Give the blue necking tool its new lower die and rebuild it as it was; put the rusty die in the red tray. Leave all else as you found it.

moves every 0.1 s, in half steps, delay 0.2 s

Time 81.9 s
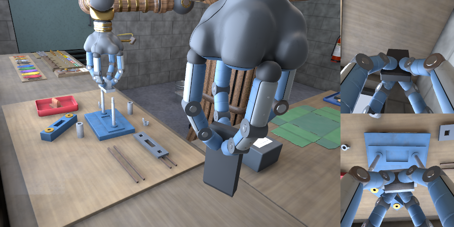C526 R447572464501600500479500402017t500481678i519497677m497517678r482504678e416512564 L525539322500600501599500515017t500518678i517503677m496482678r481496677e520485426

R501558506498510501500t498514492m513482488 Lt497484490
R499580507498514501500t498514492e505546502 Lt497484490
R499588507498512501500t498514492e507548501 Lt497484490
R500588504t498514492e510550498 Lt497484491
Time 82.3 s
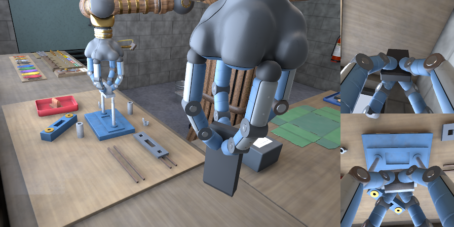C526 R447583465500600500474500403017t500481678i519497677m497517678r482504678e416519565 L525539322500600501599500515017t500518678i517503677m496482678r481496677e520485426

R503576505t498514492e510544498 Lt497484491
R503554505t498514492e509532496 Lt497484491
R500536504t498514492e506520495 Lt497484490
R500526504500500500500t498514492 Lt497484490
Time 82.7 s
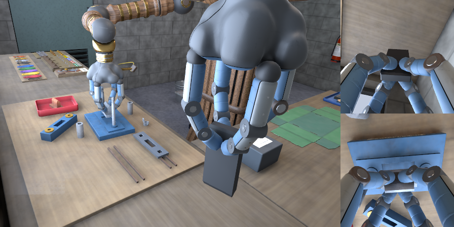C526 R447601465500600500470500404017t500481678i519497677m497517678r482504678e418528566 L525539322500600501599500515017t500519678i517503677m496482678r481496677e520485426

R502512504t498514492 Lt497484490
R500502504t498514492m513482489r516485490 Lt497484490
Rt498514492 Lt497484491
Rt498514492 Lt497484491
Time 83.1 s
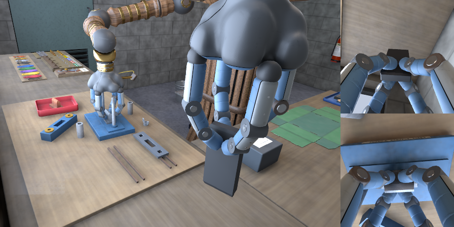C526 R447606465500600500470500404017t500481678i519497677m497517678r482504678e418530566 L525539322500600501599500515017t500518678i517503677m496482678r481496677e520485426

R501502502t498513493i487508493m507483490r516491491 Lt497484491
Rt499506497i494504497m504492496r507496496 Lt497484490
R501500502t500499500i500501500m500501500r499500500 Lt497484490
R499498503i501501500 Lt497484490
Rt500498500i502501500m501502500r499499500 Lt497484490
R500486504t500498500i503501500m501502500r498499500 Lt497484491
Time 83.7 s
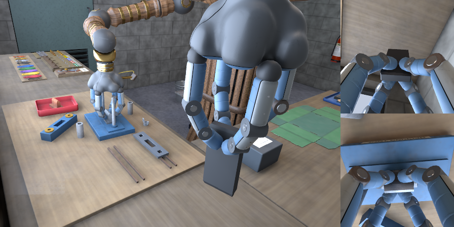C526 R447606465500600500470500404019t500479678i519496677m496518678r481505678e418530566 L525539322500600501599500515017t500518678i517503677m496482678r481496677e520485425

R502468504t500496500i504501500m501504500r496499500 Lt497484491
R502438504t500490500i512503501m503513500r488497500 Lt497484491
R502414504t500485500i518504502m503517501r483496501e494456492 Lt497484490
R511402495500498500500t500483500i520503501m502520501r481497501e498448481 Lt497484490
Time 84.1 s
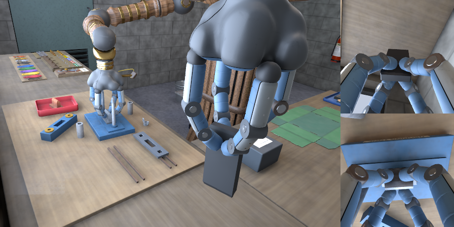C526 R447602465500600500470500404026t500476679i523496677m497521678r478504678e417527566 L525539322500600501599500515017t500519678i517503677m496482678r481496677e520485426

R525404487500496500500t500483500i520501501m501519501r481498501e507452466 Lt497484490
R548422469500494500500t500483500i519500500m501519500r481499500e518460448 Lt497484490
R567442454500494500500t500482500i519500500m501519500r481499500e530466427 Lt497484491
R582466443500494500500t500482500i519500500m500519500r481500500e542478415 Lt497484491
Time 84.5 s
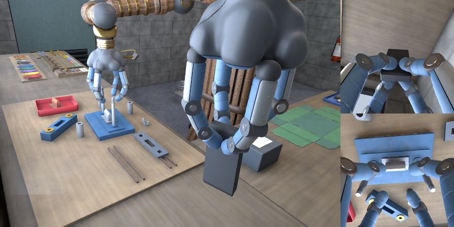C526 R451581462500600499472499404069t500455679i546500679m500544679r456501679e418516560 L525539322500600501599500515017t500518678i517503677m496482678r481496677e520484425

R584484439500492500500t500486500i514500500m500516500r485500500 Lt497484491
R587502440500492500500m500510500 Lt497484490
R585518441500492500500 Lt497484490
R582532443498492501500e561512426 Lt497484490
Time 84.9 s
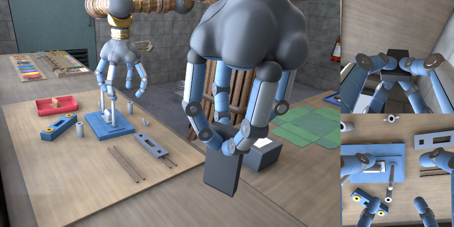C526 R468575449500600500478500403111t500434679i566500679m500565679r435500679e428513542 L525539322500600501599500515017t500519678i517503677m496482678r481496677e520485426

R577546447498492501500e560518435 Lt497484490
R565562455498494501500e555530448 Lt497484491
R554578464497494499500e550542460 Lt497484491
R533590481e536550477 Lt497484491
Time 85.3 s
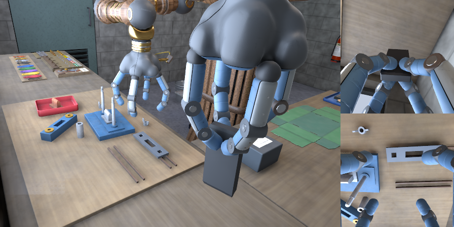C526 R486584436499600501483501401115t500432679i568500679m500568679r433500679e441517527 L525539322500600501599500515017t500518678i517503677m496482678r481496677e520485426

R513594494496498500500e521552493 Lt497484490
R501578502e512546501 Lt497484490
R497550503e509530500 Lt497484490
R500526504 Lt497484490
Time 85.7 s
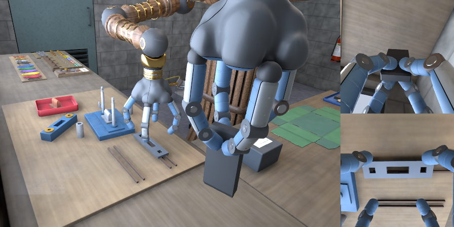C526 R492604431500600501486501401116t500432679i568500679m500568679r433500679e446527525 L525539322500600501599500515017t500519678i517503677m496482678r481496677e520485426

R502512504 Lt497484491
R500504504 Lt497484491
Lt497484491
Lt497484490
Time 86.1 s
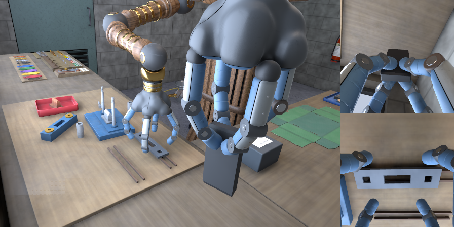C526 R492610431500600500486500401116t500432679i568500679m500568679r433500679e446529525 L525539322500600501599500515017t500518678i517503677m496482678r481496677e520485426

Lt497484490
Lt497484490
Lt497484491
Lt497484491
R501498502 Lt497484491
Lt497484490
Lt497484490
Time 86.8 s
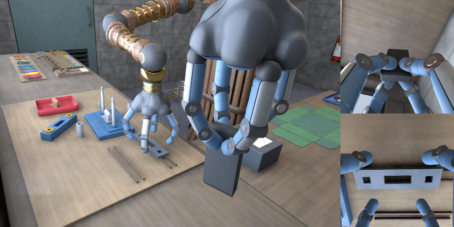C526 R492610431500600500486500401116t500432679i568500679m500568679r433500679e446529525 L525539322500600501599500515017t500519678i517503677m496482678r481496677e520485426

Lt497484490
Lt497484490
R502500504500498500500t500504500i496500500m500496500r504500500 Lt497484491
R499512503t500509500i491500500m500491500r509500500 Lt497484491
R498522501500496500500t500512500i488500500m500488500r512500500 Lt497484491
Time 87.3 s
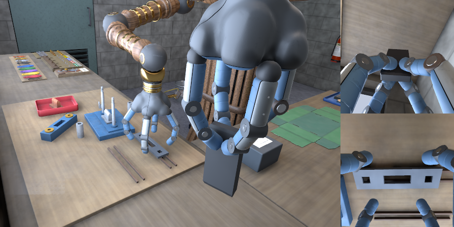C526 R492610431500600500486500401114t500433679i567500679m500567679r433500679e447529525 L525539322500600501599500515017t500518678i517503677m496482678r481496677e520485426

R499520503t500512500i488500500m500488500r512500500 Lt497484490
R500512504t500512500i488500500m500488500r512500500 Lt497484490
Rt500512500i488500500m500488500r512500500 Lt497484490
R502500504t500512500i488500500m500488500r512500500 Lt497484490
